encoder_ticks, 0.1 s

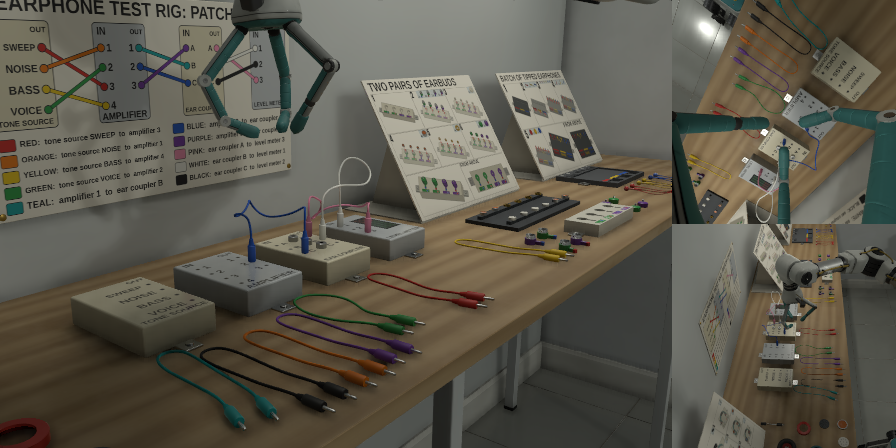R joints 112 46 -91 86 103 -105 38, 644 -307 204, -8 -1 -100, 99 6 -8, 44, tips 0 -28 168, 25 15 170, -25 14 169. Torso joints 262. Base. Camera 67 282 318, 62 -75 -25, -77 -64 0
3323,2568,1017,3026,3214,853,2485,44,0,-28,168,25,15,170,-25,14,169,262,0,0,2048

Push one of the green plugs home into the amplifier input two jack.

3363,2654,975,3136,3264,834,2485,28,0,-21,167,18,11,168,-18,11,168,259,0,0,2048
